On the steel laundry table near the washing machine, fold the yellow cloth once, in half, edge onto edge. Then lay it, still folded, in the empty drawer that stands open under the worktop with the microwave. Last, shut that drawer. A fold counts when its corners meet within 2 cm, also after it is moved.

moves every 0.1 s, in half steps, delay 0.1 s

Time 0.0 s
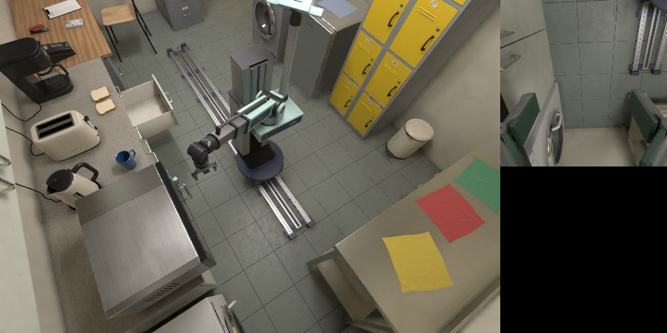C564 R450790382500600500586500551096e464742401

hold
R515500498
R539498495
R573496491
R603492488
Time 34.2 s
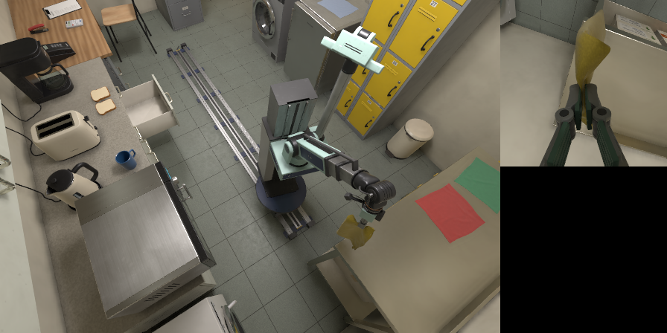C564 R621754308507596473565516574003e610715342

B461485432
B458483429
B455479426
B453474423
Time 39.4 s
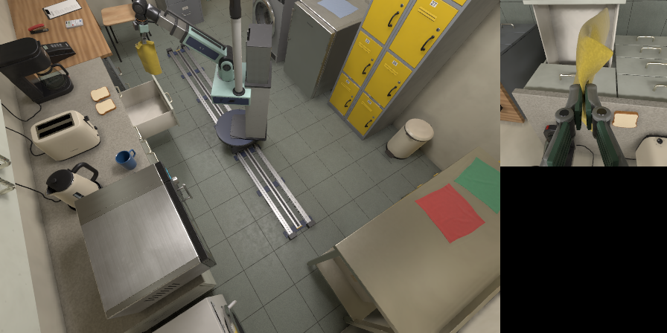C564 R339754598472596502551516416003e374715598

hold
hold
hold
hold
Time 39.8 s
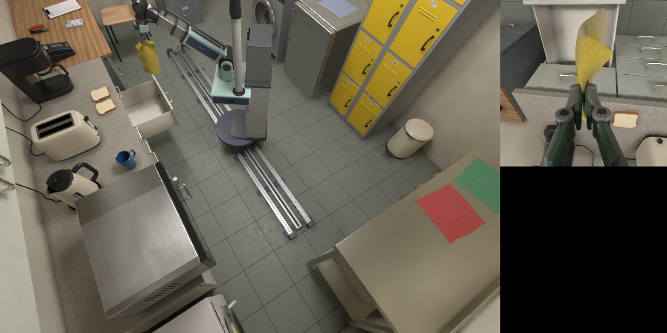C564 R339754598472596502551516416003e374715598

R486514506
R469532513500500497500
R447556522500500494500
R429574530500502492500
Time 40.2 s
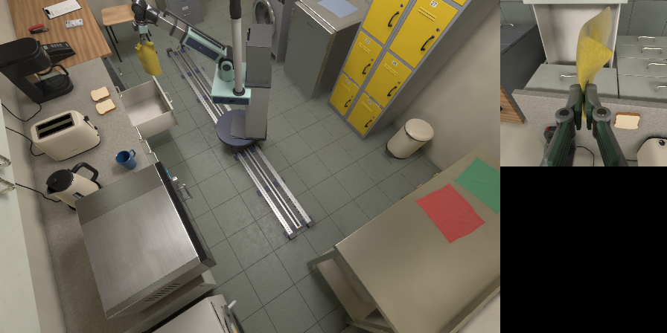C564 R336757599473596502551516416003e373716598

R417586535499502489500
R408594538499502489500
R406596538499500489500
R406598538498500490500
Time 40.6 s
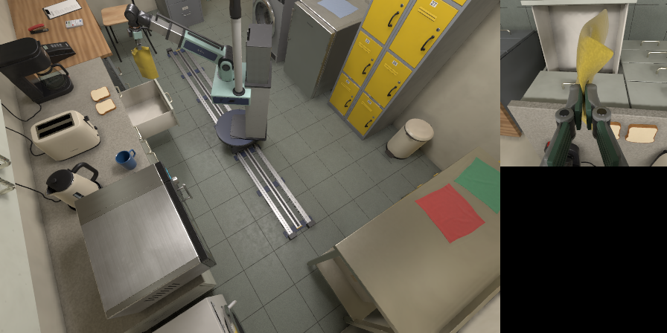C564 R322771605479598502551512415003e358726603

R407598540498500490500
R406598541499502489500
R407598540501502490500
R404596540501502490500
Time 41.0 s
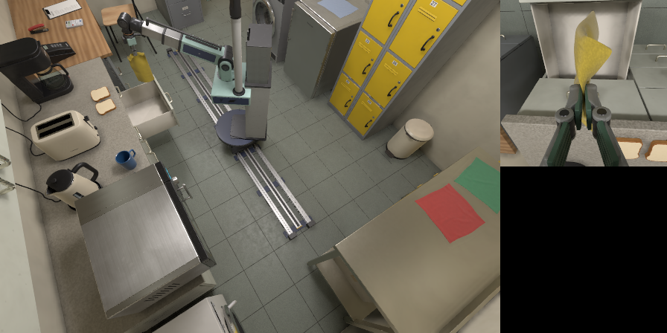C564 R306788611486599501552508415003e340739609

R406598538501500490500
R406598538498500490500
R407600540498502490500
R410600540499502489500
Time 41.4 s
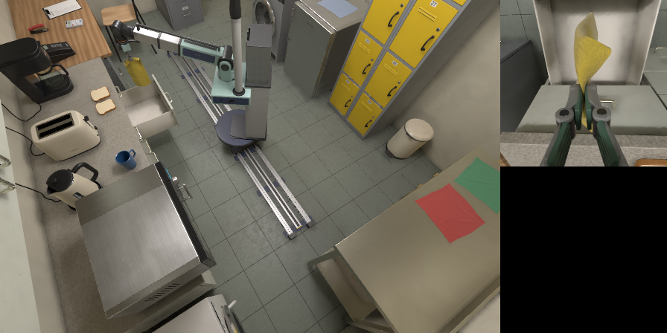C564 R290805618492600501552505415003e321752615

R414604538499502489500
R420610535499500489500
R431618534
R442624531
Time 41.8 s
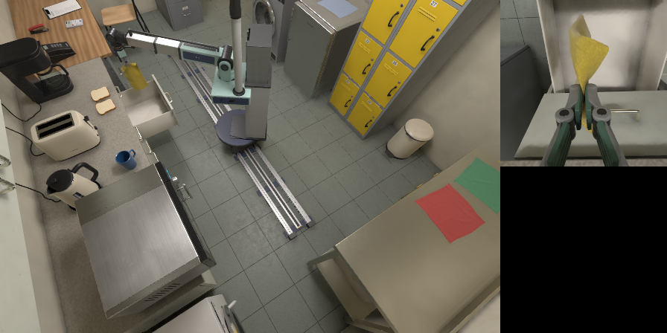C564 R276822624499600500552501414003e303766621

R457630529
R470634524
R482638519
R488638516
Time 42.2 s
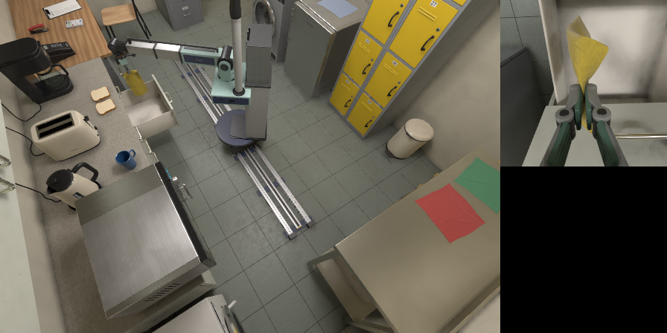C564 R269845629500600500552500414003e294785626

R493632510
R497624506
R501618499
R505614494
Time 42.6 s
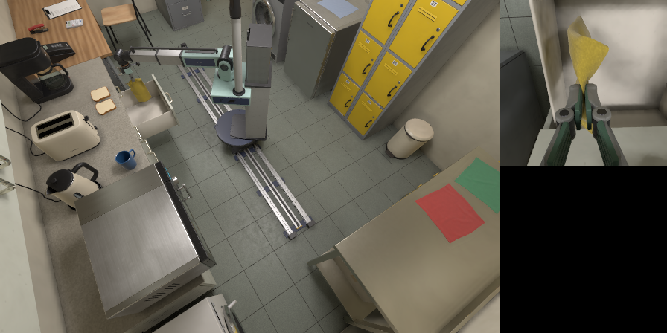C564 R268867631500600500552500414003e292805627

R511612483
R520608469
R529600453
R535590440
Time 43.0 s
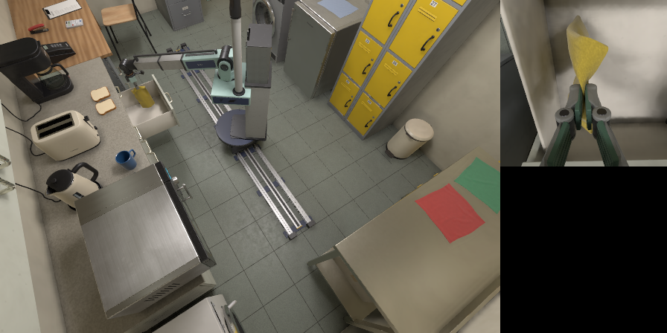C564 R270885628499600500552500414003e294822625

R539584433
R544584431
R542582430
R542582430
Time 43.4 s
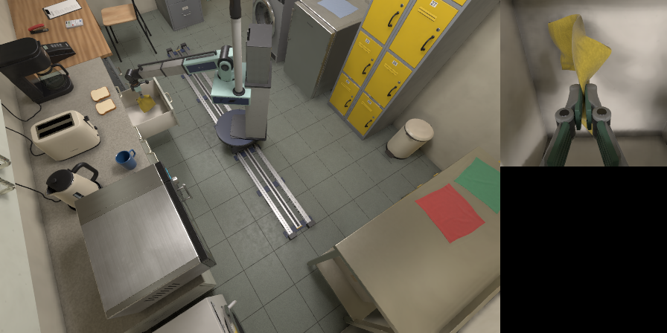C564 R276900617499600500552500414003e300835616

R543582429
R543582429
R543582429
R542582430
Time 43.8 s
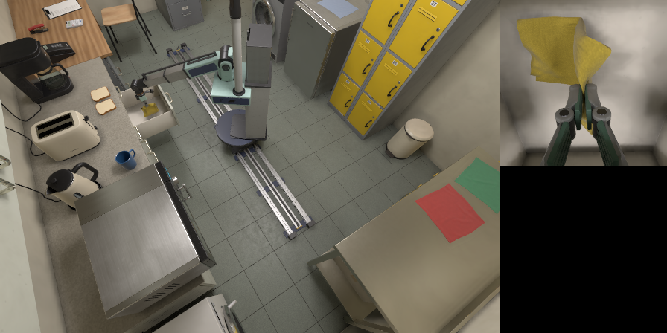C564 R283914605499600500552501414003e306847606

R542580430
R544580431
R539572436
R536564443
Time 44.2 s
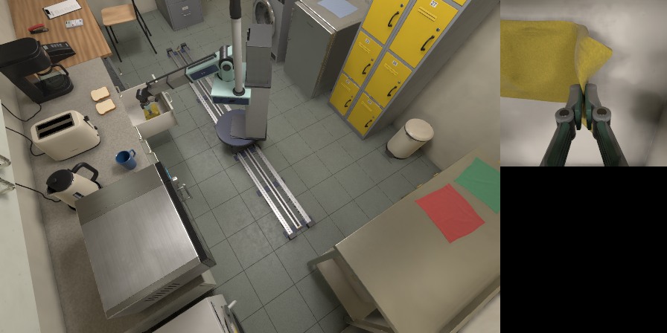C564 R290928593499600500552501414003e313859595

R532554448
R529548453
R526544456
R524538462499500499517
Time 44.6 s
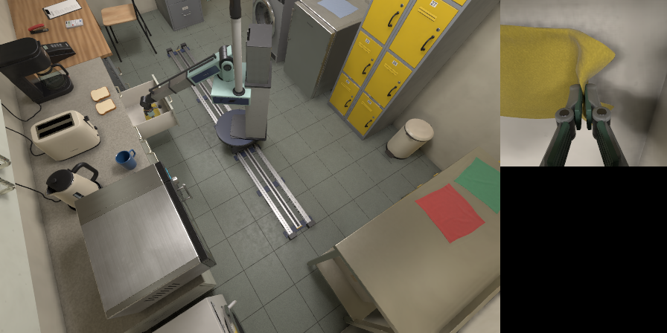C564 R296937584499600500552500414003e318868587

R516524474
hold
hold
R500500500500502500520
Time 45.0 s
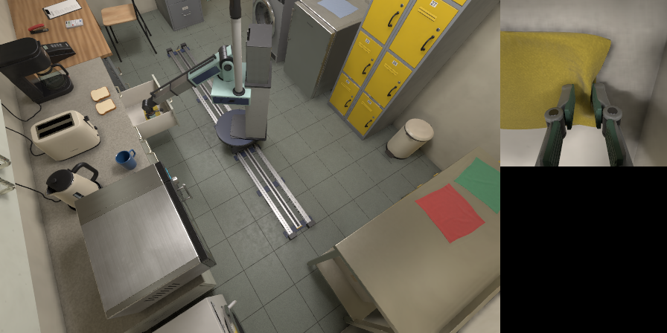C564 R298941580500600500552500414020e320872583

hold
hold
hold
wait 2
R500478500
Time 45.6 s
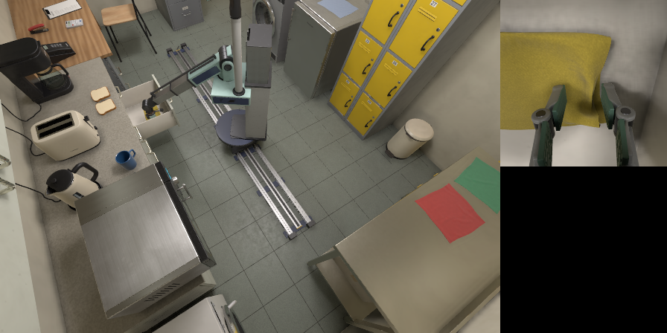C564 R298941580500600500551500414040e320872583

R500452500
R499424504
R499406510500500500506
R496394526
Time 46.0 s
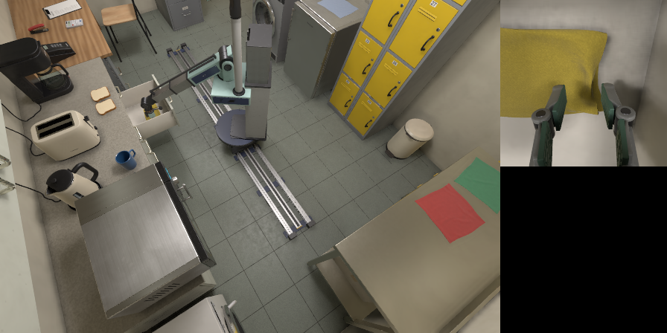C564 R298933580500600500551500414040e320866583

R496388540500500500512
R494386554
R492386563500500500505
R493394564
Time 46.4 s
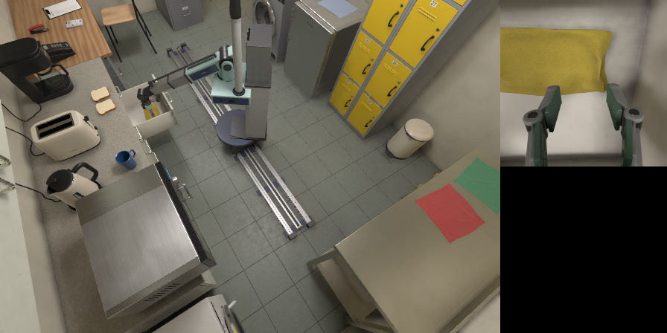C564 R297914587500600500551500414055e321850588

R493404558
R495422547
R495442536
R497466521
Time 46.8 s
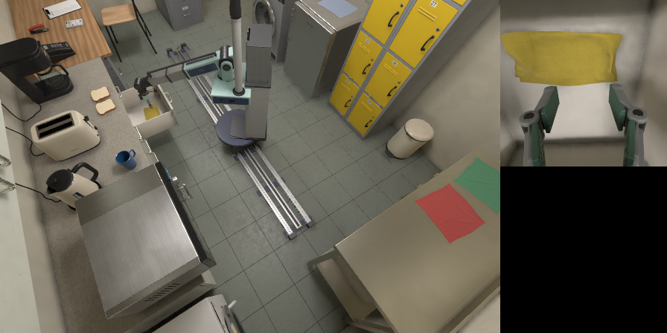C564 R296898596500600499551500414057e320835597

R499484510501500499503
R500496503
hold
hold
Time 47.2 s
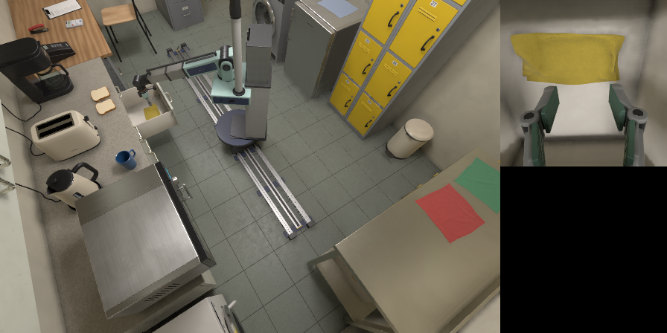C564 R296895598500600500551500414060e320831599

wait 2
R490510505500514500497
R481522512500528500494
R473530518500540500500
R470532521500546500497
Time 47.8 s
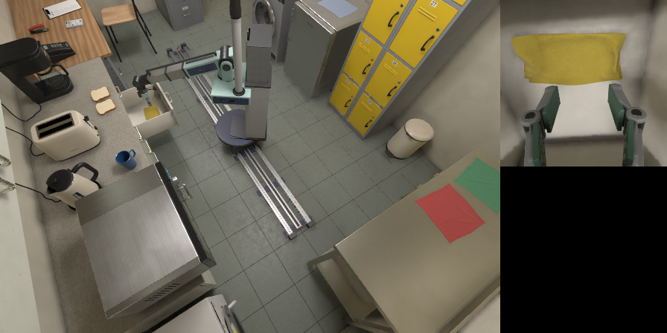C564 R295897599500600500545500411054e319833599

R470532521501548501500
R470532521501548501500
R471532520500546500500
R470534521500546500495
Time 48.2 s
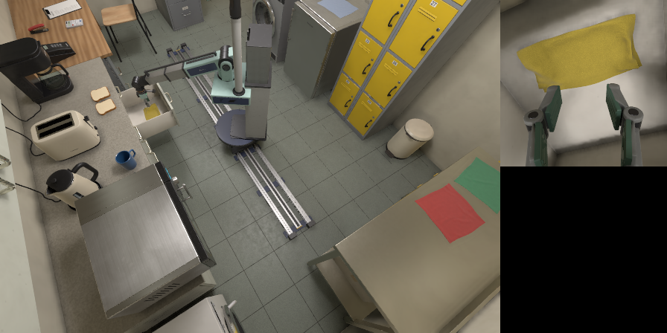C564 R290902603500600500520500402051e314838602

R470534521500546500500
R470534521500546500497
R471532520500546500500
R471532520500546500500
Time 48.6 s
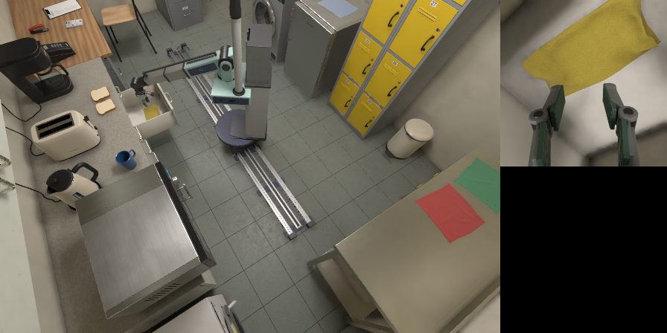C564 R285908606500600500493500400043e308843605

R471532520500546500500
R470532521500546500494
R470532521501546501500
R470534521501546501500
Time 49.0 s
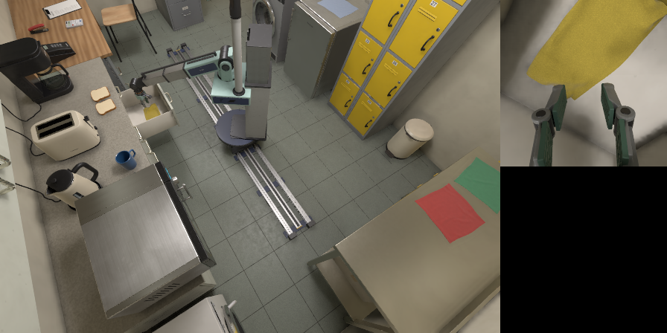C564 R280913610501600500467500406037e303848609

R471534520500546500500
R471534520500546500495
R470532521499548501500
R470532521500548500497
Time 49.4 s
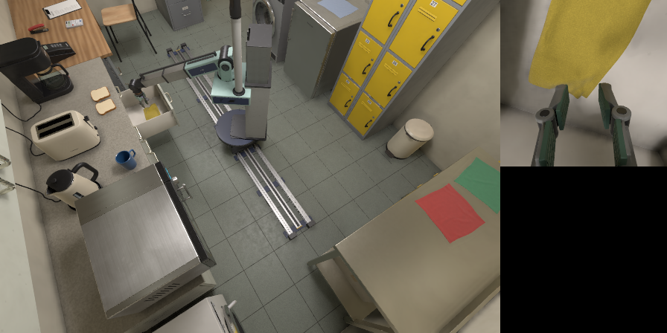C564 R275919613500600500443500418032e298853612

R470532521500546500500
R470532518500546500500
R473532518500544500500
R474528517500540500500
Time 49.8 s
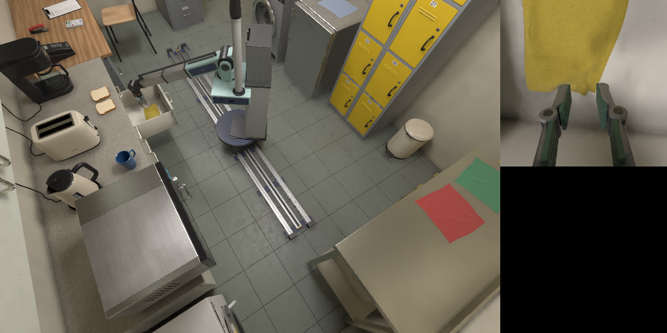C564 R270924617500600500423500437029e293858615

R484520512500526500500
R492510506501514501497
R497502503501504501497
hold
